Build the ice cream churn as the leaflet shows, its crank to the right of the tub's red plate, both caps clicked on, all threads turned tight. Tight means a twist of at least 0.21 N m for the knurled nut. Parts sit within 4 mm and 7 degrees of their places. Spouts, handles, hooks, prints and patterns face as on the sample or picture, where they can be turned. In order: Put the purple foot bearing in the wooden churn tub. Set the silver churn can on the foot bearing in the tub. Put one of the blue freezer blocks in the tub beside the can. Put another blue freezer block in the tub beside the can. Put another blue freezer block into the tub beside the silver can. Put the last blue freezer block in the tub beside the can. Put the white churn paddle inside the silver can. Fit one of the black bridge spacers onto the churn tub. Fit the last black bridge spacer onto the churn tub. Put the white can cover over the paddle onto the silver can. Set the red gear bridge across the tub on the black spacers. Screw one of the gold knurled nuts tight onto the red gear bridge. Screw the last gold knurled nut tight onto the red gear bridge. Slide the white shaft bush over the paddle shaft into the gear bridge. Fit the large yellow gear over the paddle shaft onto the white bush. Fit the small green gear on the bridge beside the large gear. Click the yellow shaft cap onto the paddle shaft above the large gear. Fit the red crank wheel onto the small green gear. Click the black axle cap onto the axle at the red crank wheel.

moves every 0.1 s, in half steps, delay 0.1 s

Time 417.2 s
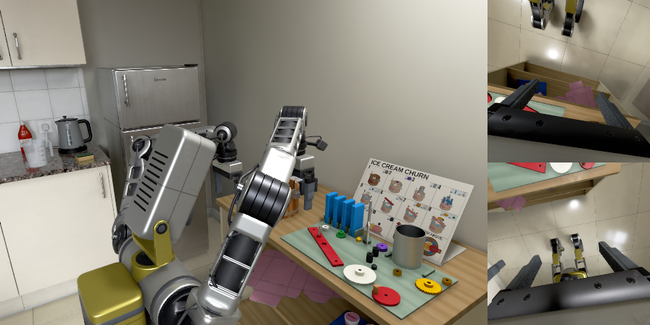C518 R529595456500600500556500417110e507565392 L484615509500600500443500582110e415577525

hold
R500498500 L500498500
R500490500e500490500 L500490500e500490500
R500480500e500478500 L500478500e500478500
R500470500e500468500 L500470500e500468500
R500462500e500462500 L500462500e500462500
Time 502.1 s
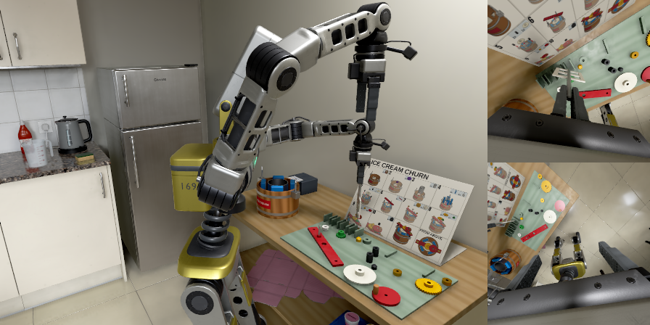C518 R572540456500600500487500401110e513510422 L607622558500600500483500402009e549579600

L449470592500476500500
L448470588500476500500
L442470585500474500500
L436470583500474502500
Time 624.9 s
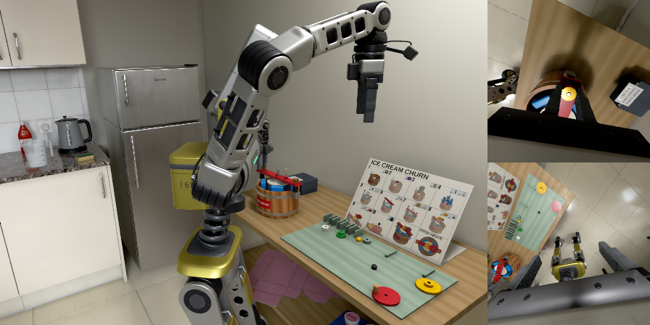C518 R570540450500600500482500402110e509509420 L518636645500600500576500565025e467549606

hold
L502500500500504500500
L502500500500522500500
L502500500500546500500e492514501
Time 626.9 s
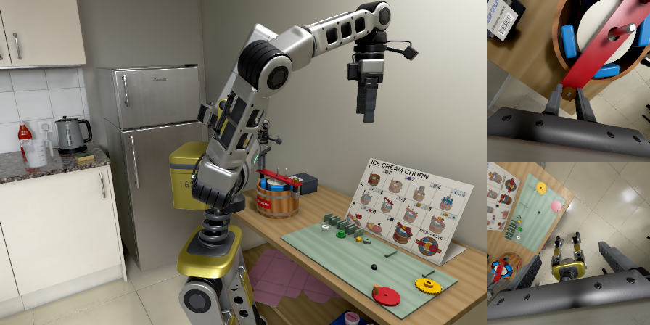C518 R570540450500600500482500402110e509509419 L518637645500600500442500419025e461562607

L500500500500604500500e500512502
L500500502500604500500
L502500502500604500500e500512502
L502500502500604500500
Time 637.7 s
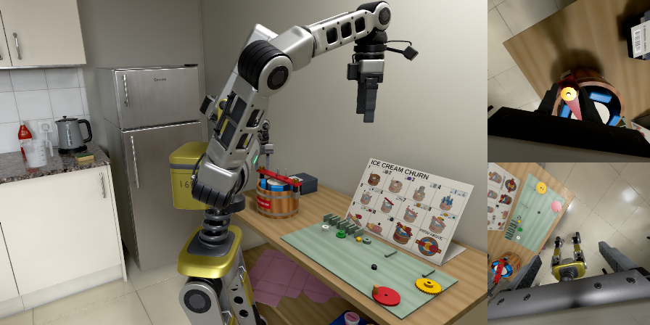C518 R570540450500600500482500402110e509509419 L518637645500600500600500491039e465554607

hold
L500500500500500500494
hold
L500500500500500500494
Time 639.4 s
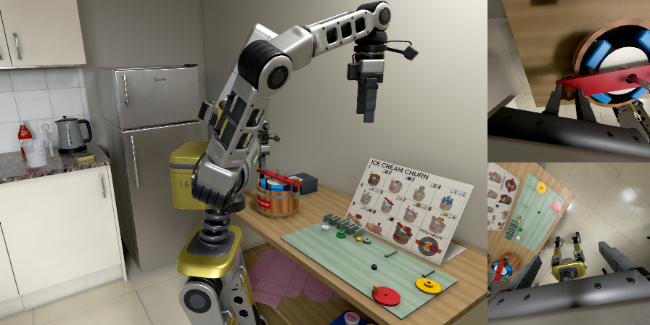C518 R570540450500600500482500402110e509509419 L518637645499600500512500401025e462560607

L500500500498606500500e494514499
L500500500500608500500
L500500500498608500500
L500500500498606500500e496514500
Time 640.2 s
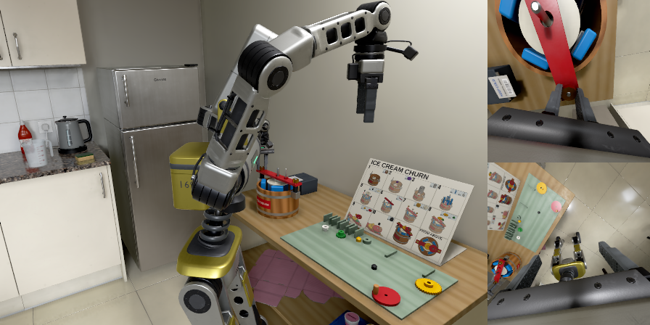C518 R570540450500600500482500402110e509509420 L518637645500600500400500495025e460564607

L500500500500584500500
L500500500500562500500
L500500500500536500500
hold
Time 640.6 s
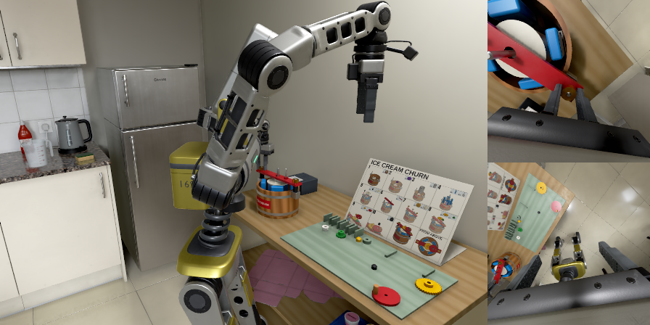C518 R570540450500600500482500402110e509509419 L518637645500600500416500554027e460566607

hold
L500500500500502500513
hold
hold
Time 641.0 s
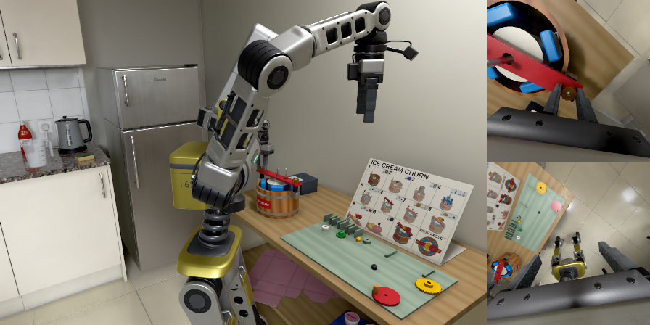C518 R570540450500600500482500402110e509509419 L518637645500600500419500559040e460566607

hold
L500498500e498506500
L500488500e496502498
L500476498e494496495
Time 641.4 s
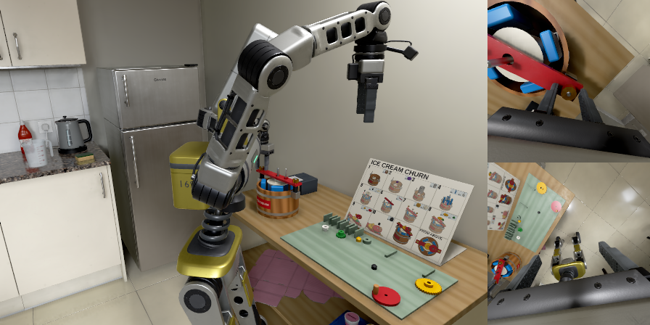C518 R570540450500600500482500402110e509509419 L518637645500600500419500559040e460566607

L503462486
L507450470500498500500
L513452447
L519464425500496500500
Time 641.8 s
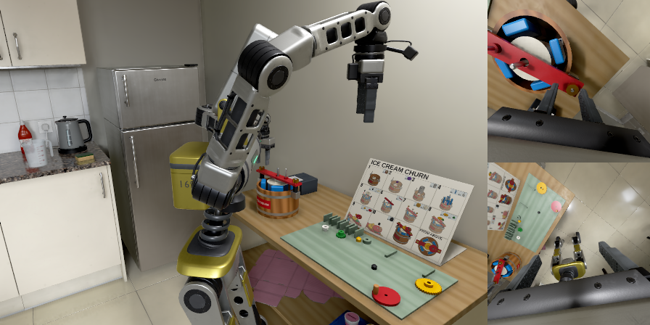C518 R570540450500600500482500402110e509509419 L519627641500600500419500558040e458564605

L524480410500494500500e489490489
L529494402498494500503e496496496
L535508401498496500500e506498505
L539520401500494500500e519500514
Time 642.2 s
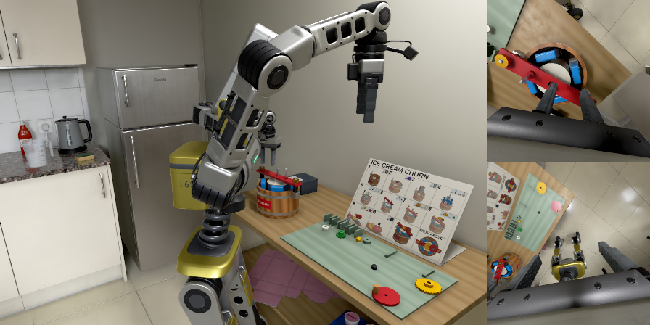C518 R570540450500600500482500402110e509509419 L525624620500600500417500555043e456561603

L545526406500494500500e534502525
L550528410498494500500e553502535
L556534417498494500500e570508543
L559542421e586518546
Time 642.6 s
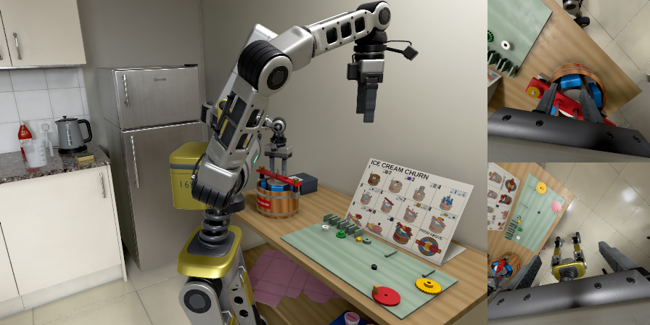C518 R570540450500600500482500402110e509509420 L535630600499600500415499552043e463561608

L563550429500496498500
L566554436500494498500
L570558440498494500500
L571560446498494500500
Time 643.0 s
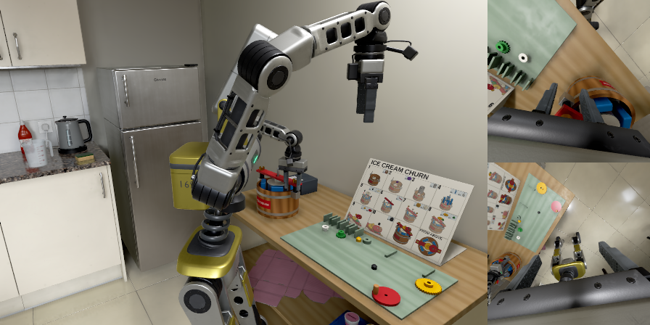C518 R570540450500600500482500402110e509509420 L550641584500600500413500549043e486565617

L573560450500494498500
L577558453500496498500
L578558455500496500500
L576558459500496500500
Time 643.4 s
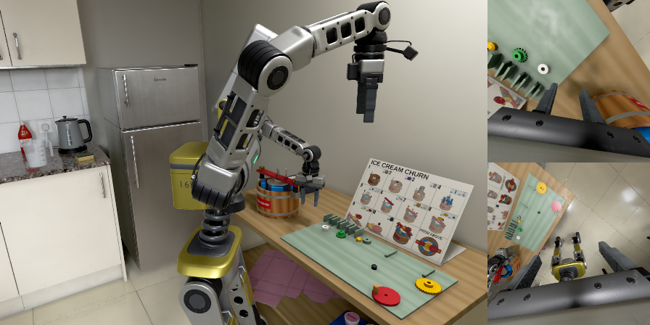C518 R570540450500600500482500402110e509509420 L566655573500600500411500546043e512575619

L563556466500496498500
L549548474
L528534484
L513522493
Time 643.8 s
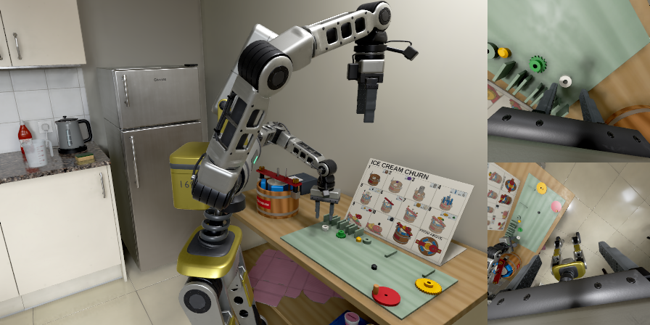C518 R570540450500600500482500402110e509509419 L579666566500600500410500543043e530584613

L504510498
hold
L500500500
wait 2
L500504500
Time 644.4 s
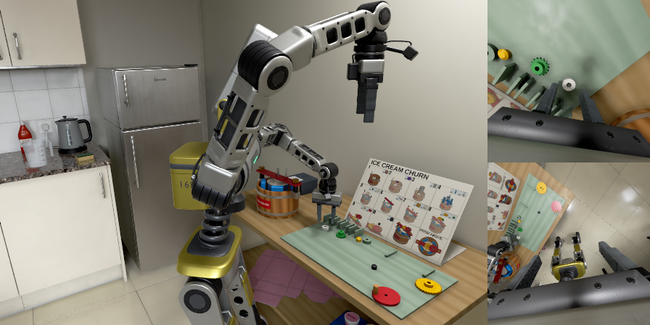C518 R570540450500600500482500402110e509509420 L580668565500600500410500543043e532586612

L500508500
L500516502e506500497
L500522502e506502497
L502524500500498500500e509506495
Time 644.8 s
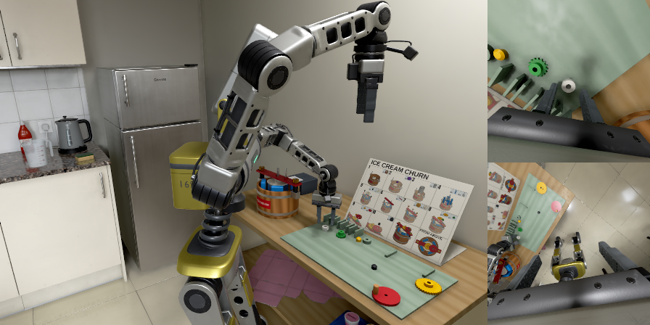C518 R570540450500600500482500402110e509509419 L580671566500600500410500543043e532586611

L500524500
L500518500
L500510500
L500504500
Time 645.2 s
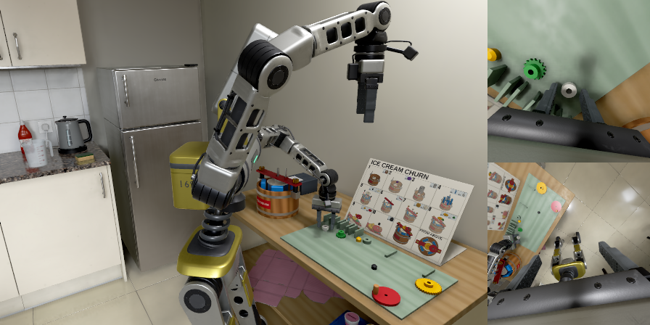C518 R570540450500600500482500402110e509509419 L580675566500600500410500543043e534588610

hold
hold
L502500500500500500460
L502500500500500500460
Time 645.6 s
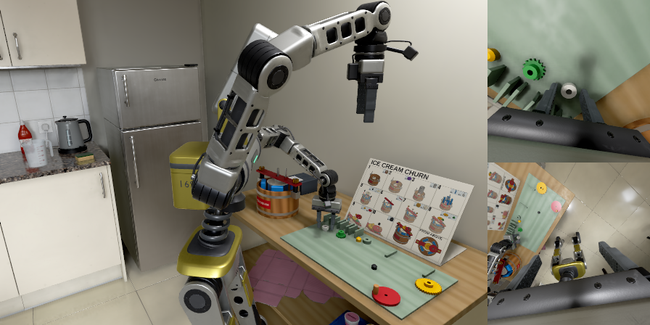C518 R570540450500600500482500402110e509509419 L580676566500600500410500543042e534588610

L500500500500500500471
hold
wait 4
L500488500
L498474502
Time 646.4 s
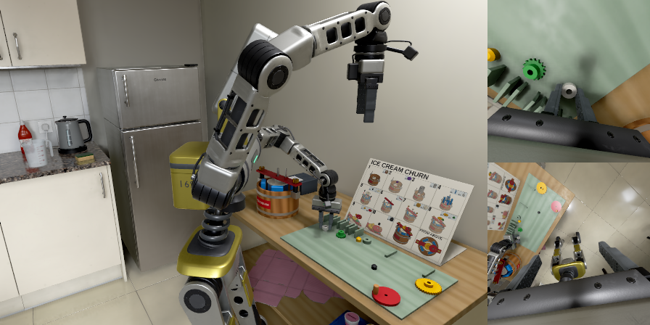C518 R570540450500600500482500402110e509509419 L580676566500600500410500543026e534588610

L493452507
L486434517
L477422530
L468416539
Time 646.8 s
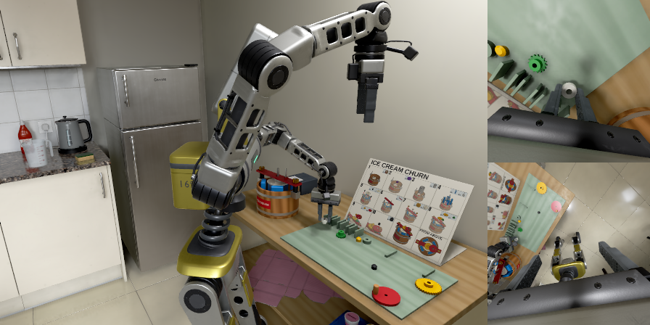C518 R570540450500600500482500402110e509509419 L579666568501600500410500543026e529584613

L462414547
L459416553
L459418555
L459418555e417478509
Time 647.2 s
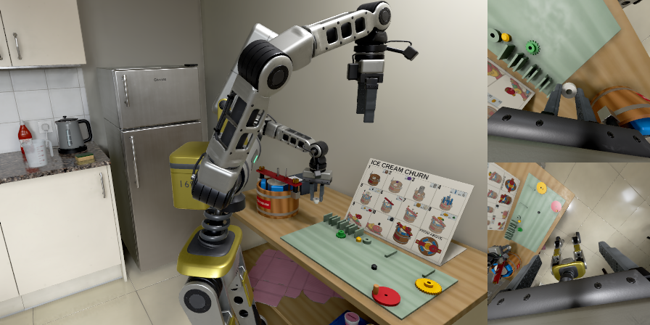C518 R570540450500600500482500402110e509509419 L571647578501600500410500543026e513575618

L457422554
L453426556
L450434564
L447444570
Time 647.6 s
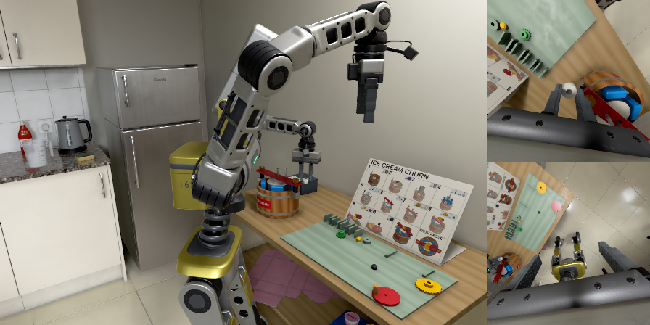C518 R570540450500600500482500402110e509509419 L561629590501600500410500543026e494570619

L443454575
L439466579e424496477
L439482579e430500476
L441498577e440504476
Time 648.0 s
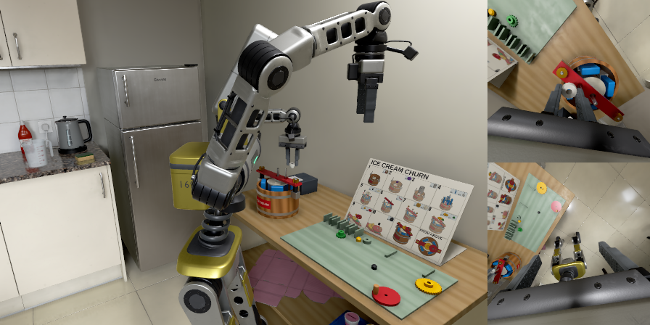C518 R570540450500600500482500402110e509509420 L548618607500600500410500543026e476568615

L450514566
L461524549
L477524530
L491518513500500500500
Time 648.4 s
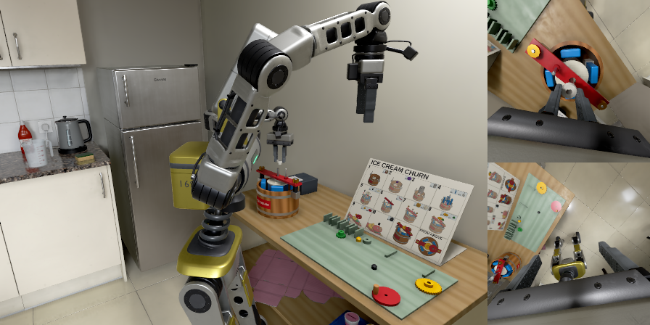C518 R570540450500600500482500402110e509509419 L537621621500600500410500543026e465568610

L497508506
hold
hold
L500500498
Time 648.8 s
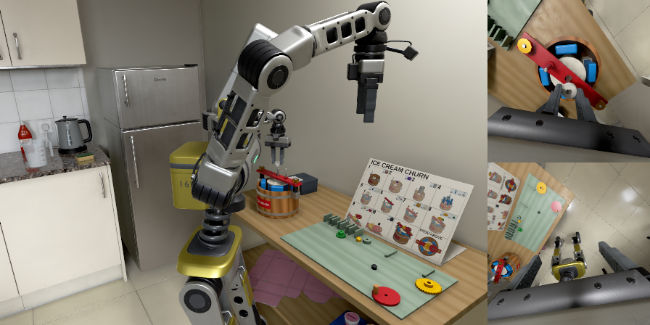C518 R570540450500600500482500402110e509509419 L535623623500600500410500543026e464568610

hold
L502504500
L504508502
L504512502
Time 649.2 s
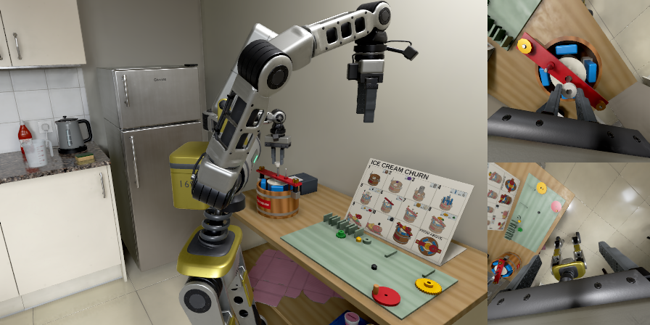C518 R570540450500600500482500402110e509509419 L536624623500600500410500543026e464568610

L504518502
L502528502
L498534500
L498538500
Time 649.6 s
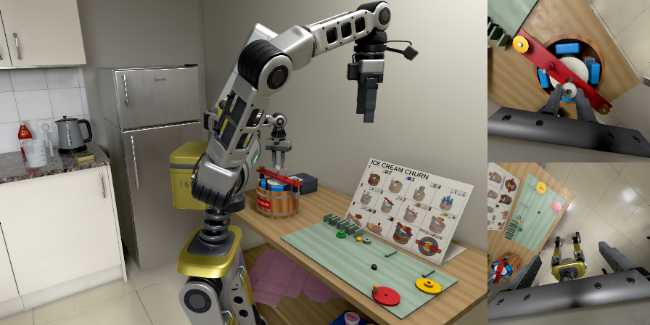C518 R570540450500600500482500402110e509509419 L536629623500600500410500543026e465569610

L498536500
L498524500e498508500
L500512500e498506500
L502504500e504506502
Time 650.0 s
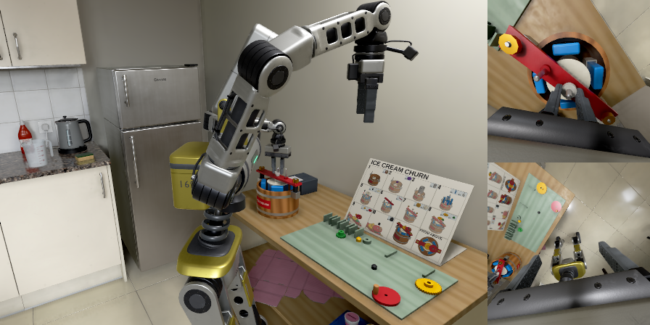C518 R570540450500600500482500402110e509509419 L536635623500600500410500543026e465570611

L504502502
L502502504
L498502504
L496502502
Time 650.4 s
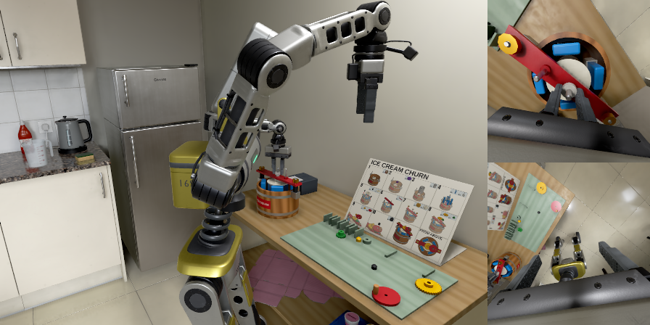C518 R570540450500600500482500402110e509508419 L536635623500600500410500543026e466570611

L496502498
L496502496
L500502496
L504502496
